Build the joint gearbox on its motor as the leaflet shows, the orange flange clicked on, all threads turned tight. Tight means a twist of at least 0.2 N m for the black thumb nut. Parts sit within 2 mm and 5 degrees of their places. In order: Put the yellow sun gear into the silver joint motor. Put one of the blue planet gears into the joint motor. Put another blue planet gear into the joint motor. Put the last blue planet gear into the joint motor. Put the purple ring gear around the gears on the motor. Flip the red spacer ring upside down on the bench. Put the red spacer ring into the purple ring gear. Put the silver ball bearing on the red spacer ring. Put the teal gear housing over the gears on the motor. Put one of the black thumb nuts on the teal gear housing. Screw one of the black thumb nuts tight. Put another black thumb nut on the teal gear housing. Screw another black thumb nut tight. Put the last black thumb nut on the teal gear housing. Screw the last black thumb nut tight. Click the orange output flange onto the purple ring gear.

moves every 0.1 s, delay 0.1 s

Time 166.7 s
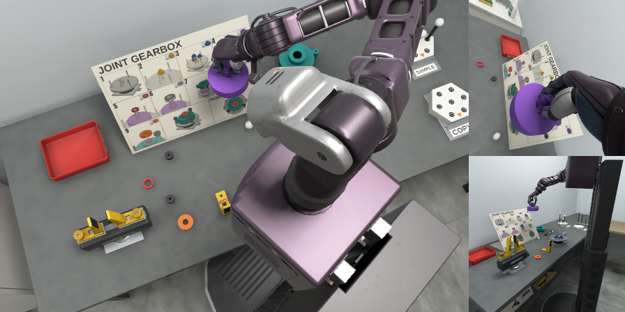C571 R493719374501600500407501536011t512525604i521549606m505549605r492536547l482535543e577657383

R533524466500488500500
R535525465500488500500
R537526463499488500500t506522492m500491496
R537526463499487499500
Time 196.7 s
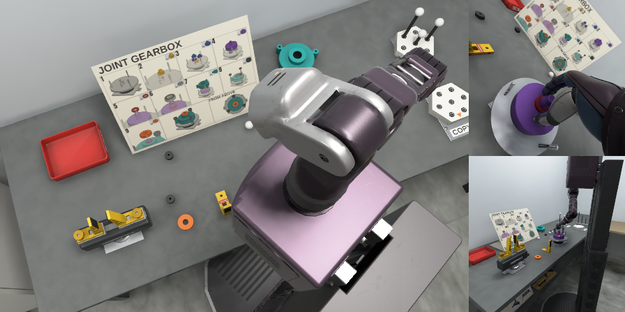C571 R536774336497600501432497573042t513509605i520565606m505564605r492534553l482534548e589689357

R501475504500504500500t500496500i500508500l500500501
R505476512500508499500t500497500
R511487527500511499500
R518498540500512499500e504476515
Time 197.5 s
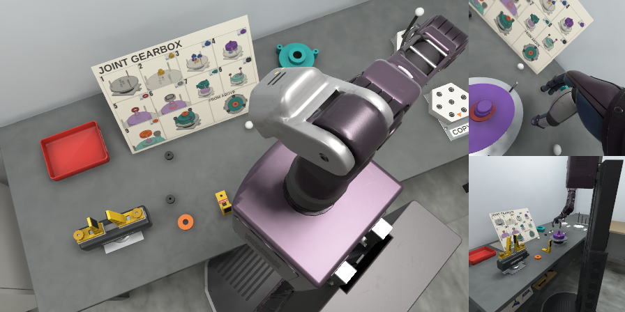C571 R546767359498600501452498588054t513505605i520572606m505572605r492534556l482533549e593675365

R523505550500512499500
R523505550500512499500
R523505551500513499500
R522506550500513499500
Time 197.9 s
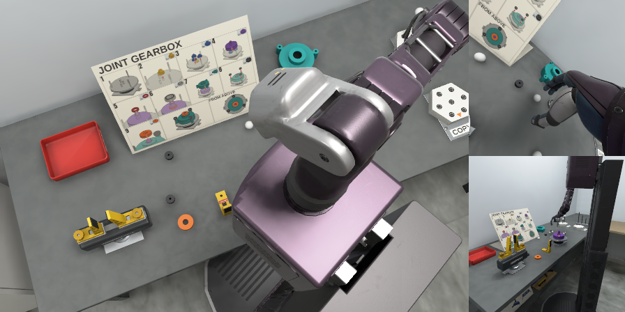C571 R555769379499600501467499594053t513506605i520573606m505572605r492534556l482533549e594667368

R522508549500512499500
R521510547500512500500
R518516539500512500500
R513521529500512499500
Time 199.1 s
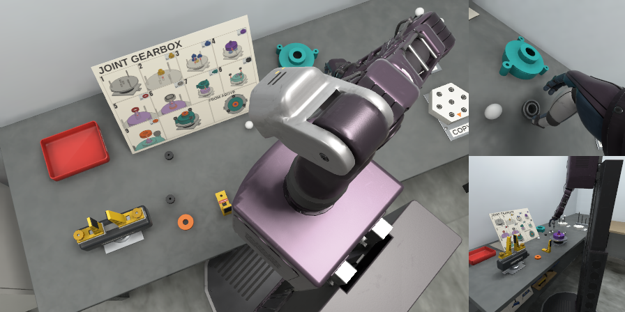C571 R567783405500600500495500600053t513506605i520573606m505572605r492534556l482533549e588676368

R500521497
R500519498t500504500i500497500m500495500
R500516498
R499512499t500504500m500495500
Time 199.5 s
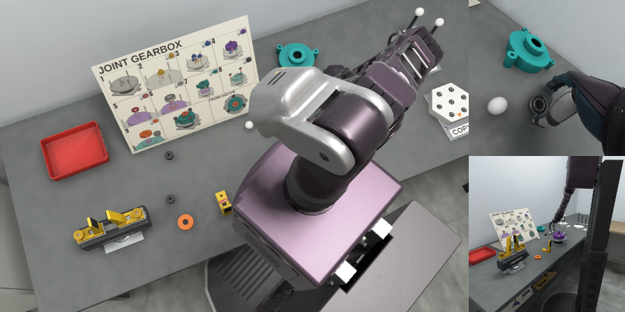C571 R567791404500600499495501600050t513508605i520571606m505570605r492534556l482533549e586683366

R499507500t500504500i500497500m500495500
R499504500t500504500i500496500m500495500
Rt500504500m500495500
Rt499504500i500495500m500495500
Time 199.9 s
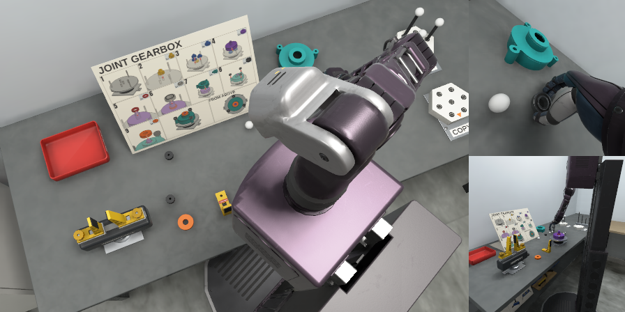C571 R568794404500600500495500600040t513512605i520567606m505564605r492534556l482533549e584687364

Rt499499500i500494500m501500500
Ri500494500
Rt500501499i500498499m500498499
Rt501507499i500498499m500496499r500500499
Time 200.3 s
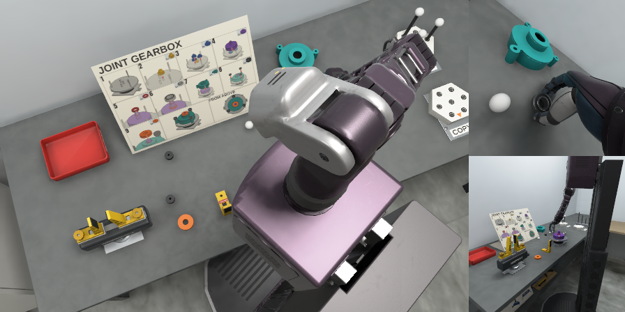C571 R567794404500600500495500600039t512511605i520562606m506564606r492534556l482533549e584687364

Rt501512499i499496499m499494499r500500497l501500498
R499494500t501508499i500497499m500497499
R499484500t501508499m500496499
R498475496501498500500t500509499i500495500m500495499r500500498l500500498
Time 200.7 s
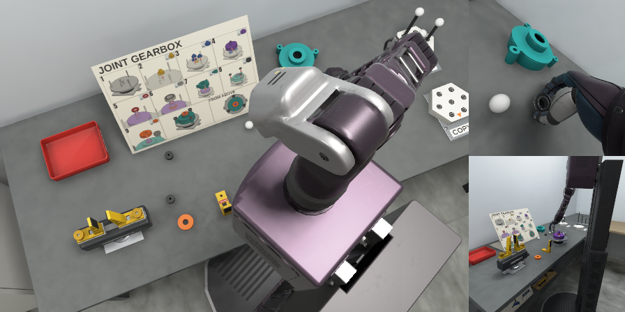C571 R567793404500600500495500600036t513513604i520562605m505562605r492534553l482533548e584687364

R495470489500494500500i499495500r500500498
R489471478500490500500t500510499r500500498l500500498
R483475466500488500500t501511499i499495499m500494499r500500498l500500498
R479479457499488501500t501513498i499494499m500494498r500500498e508483503
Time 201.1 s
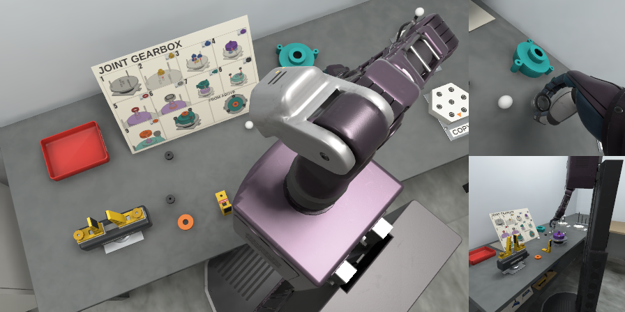C571 R565781398500600500486500599036t512513604i520562606m505562605r492534551l482533546e590676367

R477482453499488501500r500500498l500501498e505488502
R476483452499488501500e504493500
R477485451499487500500m500494498r499501498e503498498
R477485452500487500500
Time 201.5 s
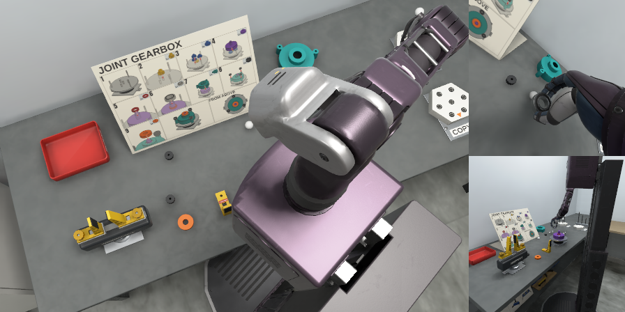C571 R556774380499600500470500595036t513513604i520562606m505562605r492534549l482534544e592671368

R477484452500488500500
R476484451499488500500
R476484452499488501500
R476485452499487501500
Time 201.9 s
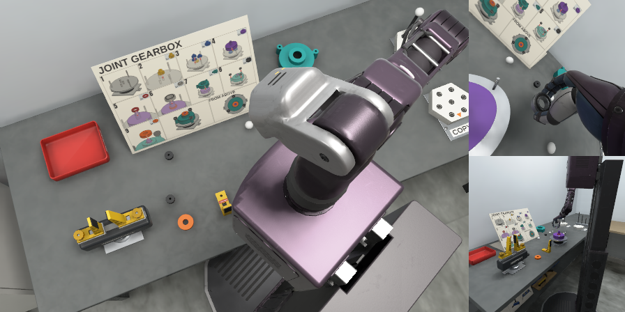C571 R547768360500600499454501589036t513513604i520562606m505562605r491534548l482534543e593672366

R477485454499487500500
R479486457499488500500
R481487462500488500500e496514495
R485494471500490500500
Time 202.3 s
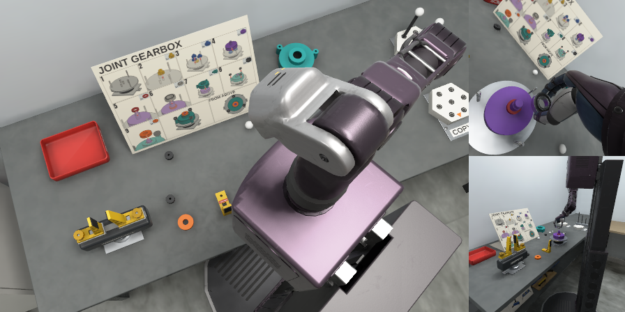C571 R539762342500600498439501580035t513513604i520562606m505562605r491534548l482534543e593678363

R490503482500493500500
R495507491499496500500
hold
hold
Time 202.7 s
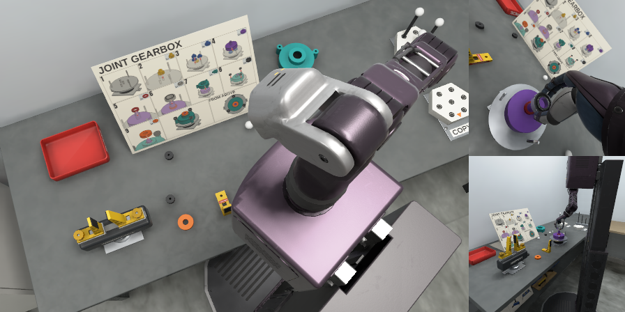C571 R536762336500600498432501574035t513513604i520562606m505562605r491534548l482534543e591683361

R499500500
hold
R499501500
R499506501500500501500
R498512502499500502500
R498512501
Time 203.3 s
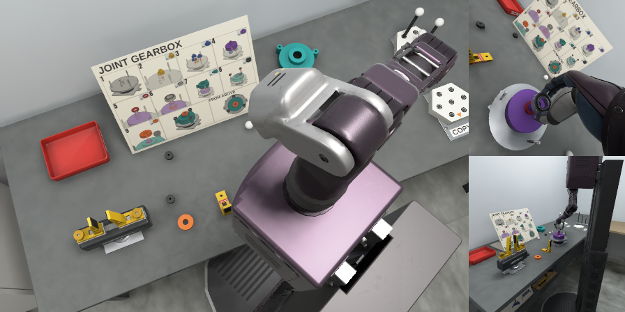C571 R536763336499600498432501574035t513513604i520562606m505562605r491534548l482534543e591683361

R498510500
R499506500
R499503500
hold
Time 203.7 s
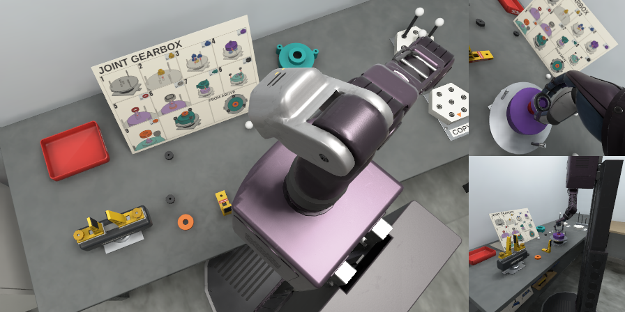C571 R536768336498600497432501574035t513513604i520562606m505562605r491534548l482534543e591685360

R498501500
R498501499
R499500499
R500500499
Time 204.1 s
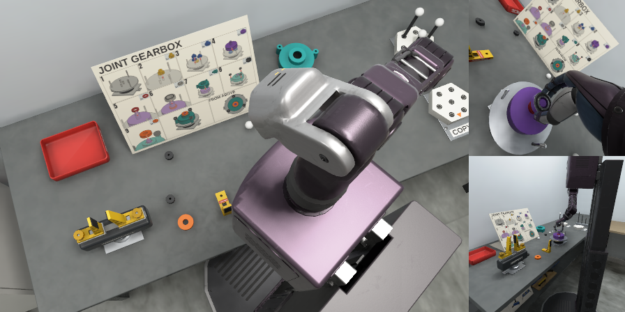C571 R536768336498600497432501574035t513513604i520562606m505562605r491534548l482534543e590685360

hold
R500501500
R499501500
R499502500
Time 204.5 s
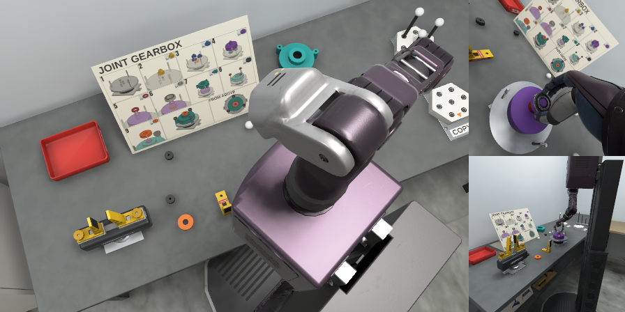C571 R536768336498600497432501574035t513514604i520562606m505562605r491534548l482534543e591685360

R498503500
R498503500
hold
hold
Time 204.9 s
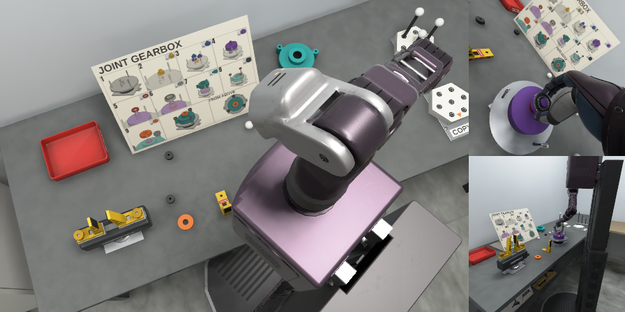C571 R536770336498600497432501574036t513513604i520562606m505562605r491534548l482534543e590686360

hold
R499503500
R500506500
R500506500
R500504500
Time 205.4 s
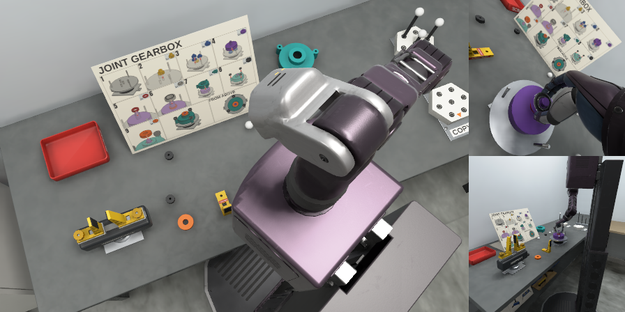C571 R536771336498600497432501574035t513514604i520562606m505562605r491534548l482534543e590686359

R499503499
R499502499
hold
hold
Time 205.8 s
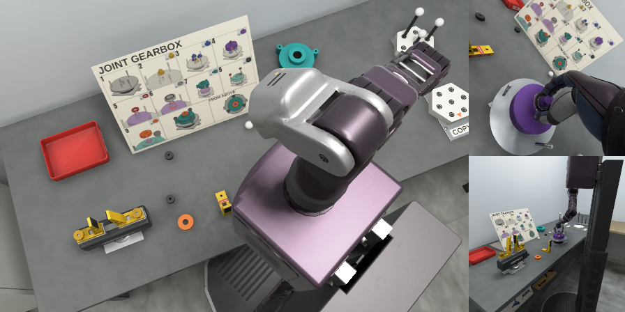C571 R536772336498600497432501574035t513514604i520562606m505562605r491534548l482534543e590687359

R499501500t500509499i499495499m500495499r500501500l500501499
R499500500t500503500i500498500m500498500l500501500
Rt500499500i500501500m500501500r500499500l500500501
Rt500497500i500504500m500503500r500499500l500499501
Rt500495500i500505500m500505500l500499500
Rt500494500i500508500m500508500r500500502l500500501
Rt500497500m500506500r500500505l500500501
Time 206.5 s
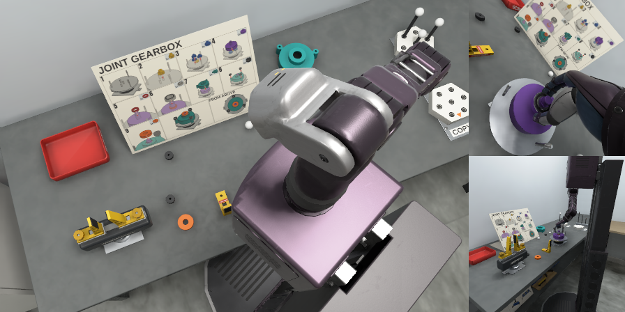C571 R536772336498600497432501574042t512510605i520565606m505565605r491534548l481534544e590687359

Ri500503500r500500504l501499505
R498498499t500501500
R499490499r500500502l500500503
R499481500t500494500i500506500m500507500l500500501
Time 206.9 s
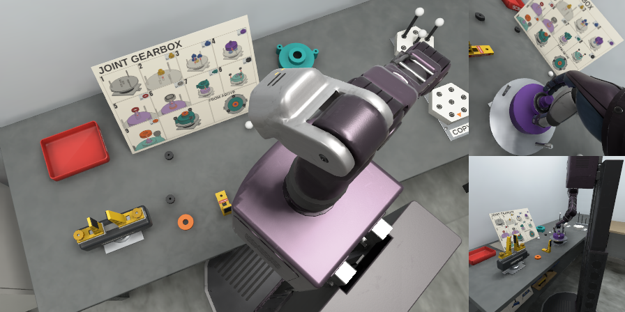C571 R536772336498600497432501574051t512507605i520571606m505571605r492534552l482533548e590687359

R500472504500501500500t500491500i500509500m500509500r500500502l500500501
R500468510501503499500r500500502
R502472525501505499500t500496500
R503480540501505500500
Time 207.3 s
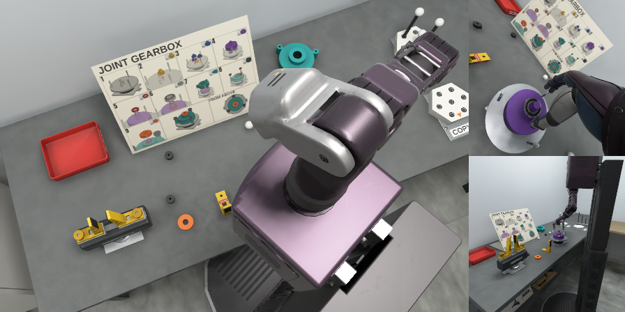C571 R536762338498600497434501575066t512500605i520579606m505578605r492534554l482533549e592681362

R504489550500505500500
R504495554500505500500
R504498555500505500500
R505498555501505500500
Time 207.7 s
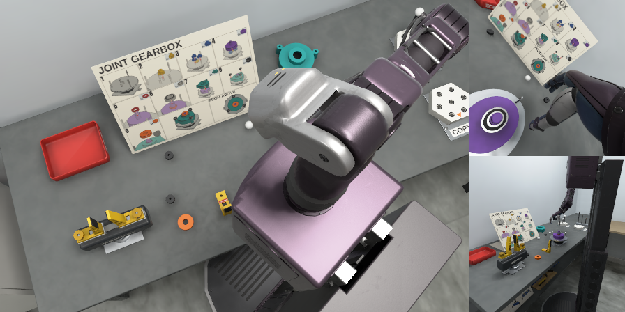C571 R538757356499600498439501579068t512499605i520579606m505579605r492534555l482533549e594668368

R505499554501505500500
R505499554501505499500
R505499555501505499500
R505499555501506500500
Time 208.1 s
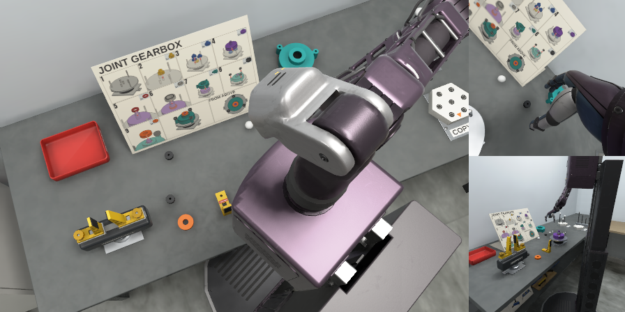C571 R540757378499600499445500583068t512499605i520580606m505579605r492534555l482533549e593660371

R505500554501505500500
R505501554500505500500
R504503553500505499500
R504505553501505499500
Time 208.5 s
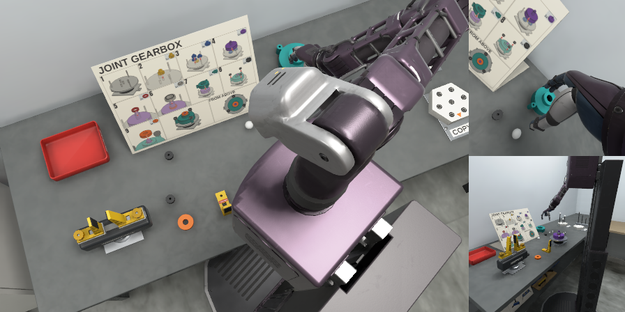C571 R542757401499600499451501587068t512499605i520580606m505579605r492534555l482533549e592658373

R504511550501505499500e484517507
R504517547501505499500
R502523537501505500500
R502527524501505500500
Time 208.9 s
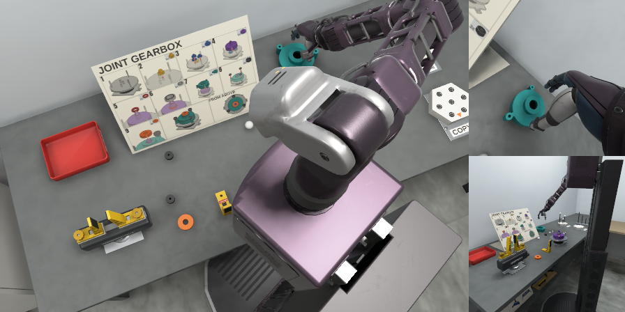C571 R544761422500600499457501590068t512499605i520580606m505579605r492534555l482533549e586665375

R501527511501504499500
R500523503501503499500
R500514499
hold
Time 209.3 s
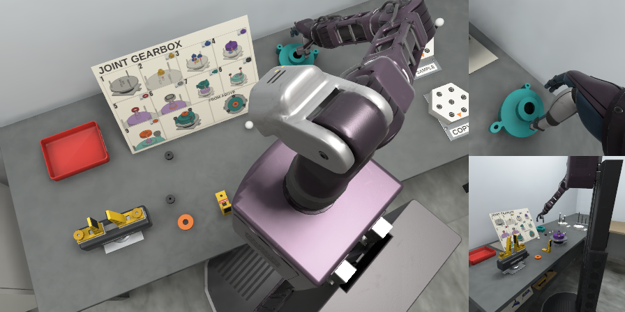C571 R544772429500600499462500592068t512499605i520580606m505579605r492534555l482533549e579675375

hold
hold
hold
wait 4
R499507498
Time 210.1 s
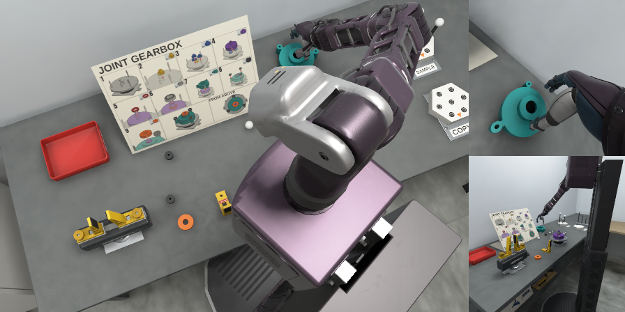C571 R544773428500600500462500593068t512499605i520580606m505579605r492534555l482533549e579677374

R498515497
R497520497
R498520498t500504500i500497500m500495500l501499501
R499517499
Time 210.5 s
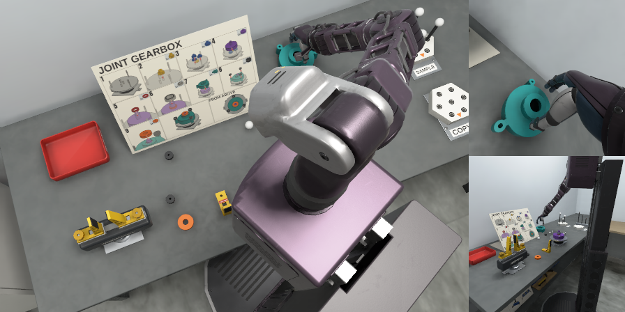C571 R544778428500600500462500593068t512499605i520580606m505579605r492534555l482533549e576681373

R499512499m500495500
R499507499t500503500i500497500m500495500
R500504499t500503500m500495500
Rt500503500i500497500m500495500
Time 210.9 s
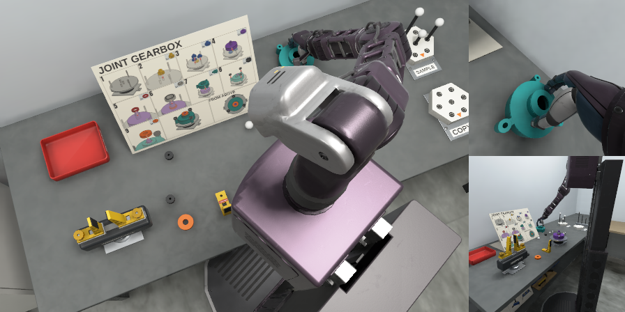C571 R544784428500600500462500593059t512503605i520576606m505574605r492534555l482533550e573687371

Rt500503500i500497500m500495500
R499499499t500503500m500495500
Rt500503500i500497500m500495500
Rt500499500i500497500m500500499
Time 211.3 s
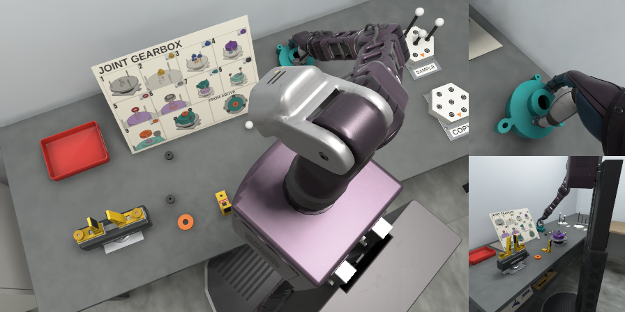C571 R544784428500600500462500593051t512506605i520572606m505568605r492534555l482533550e572688371

Rm500501500
Ri500497500
Rt500499500i500496500
Ri500496500
Ri500495500
Rt501507500i500497499m500496499l500500499
Rt501517499i499494499m500492498r500500498l500500498
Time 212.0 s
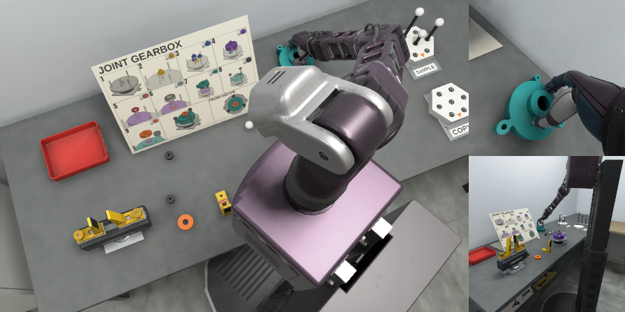C571 R544784428500600500462500593050t512504605i520566606m505568605r492534555l482533550e572688371

R500494499t502525497i499491498m500489497
R499485499t501522497i499489498r500500497l501500498
R499474499500497500500t501523496i499486497m500488497l501500498
R500465497500491500500i499486498r500500498
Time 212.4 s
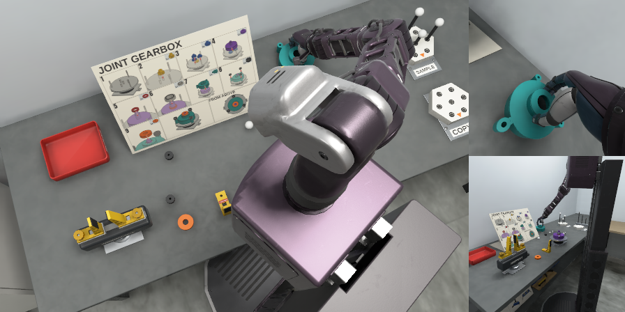C571 R544781428500600500462500593045t513508605i520566605m505566605r492534553l483533548e574685372

R500458494500485500500r500500498l500500498
R499452488500481500500r500500498l500500498
R498451481500480500500
R497453472499480500500r500500498l500500498
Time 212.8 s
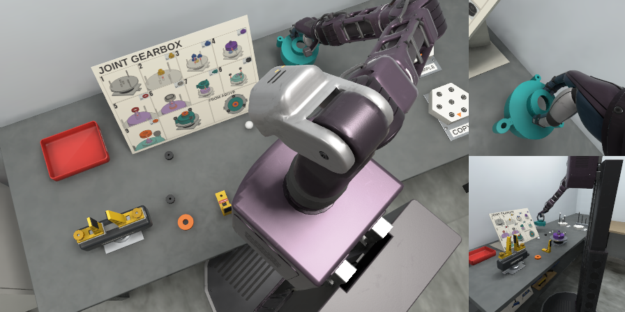C571 R544764425500600501444500583045t512508604i521566605m505565605r492533550l482533546e583670375

R496458464499480501500
R495464457499479501500
R495472451499479500500
R494480448499479500500i498488498r500501499l500501499
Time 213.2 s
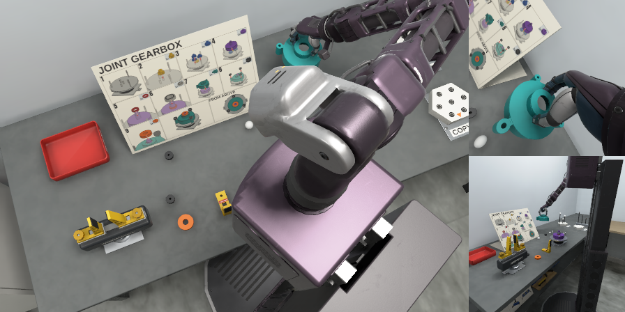C571 R543748411500600500423500564045t512508604i521565605m505565605r492533549l482533544e593653373

R494485446499480500500
R493490445499480501500
R493494445499480501500
R492497444499479500500r500501499l500501500
